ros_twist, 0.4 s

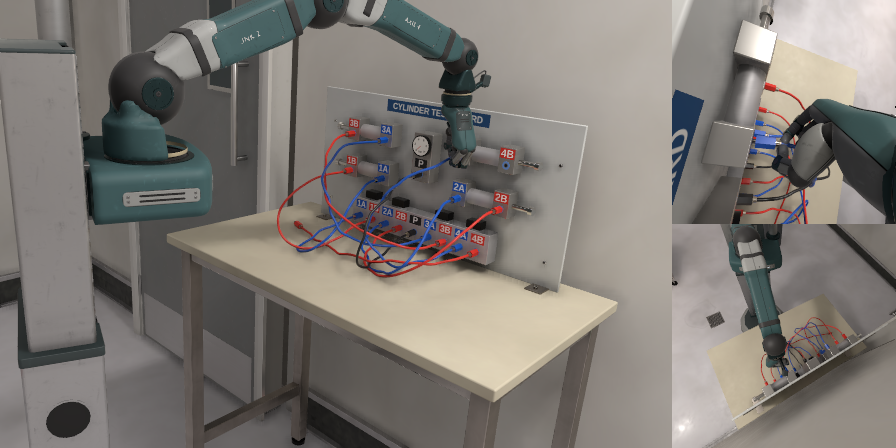R 734 110 1107, 12 60 -79, -7 -79 -61, 0, tips 17 37 106, 19 50 107, 7 46 62. Base. Camera -114 -1030 1396, 42 85 -31, 90 -43 5

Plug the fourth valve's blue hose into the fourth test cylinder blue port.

twist: {linear: {x: 0.021, y: 0.010, z: 0.000}, angular: {x: 0.00, y: 0.00, z: 0.00}}
gripper: {position: 0.000}
thumb: {thumb_x: 0.000, thumb_y: 0.000, thumb_z: 0.000}
index: {index_x: 0.000, index_y: 0.000, index_z: 0.000}
middle: {middle_x: 0.000, middle_y: 0.000, middle_z: 0.000}
cmd_vel: {linear: {x: -0.001, y: 0.000}, angular: {z: -0.001}}
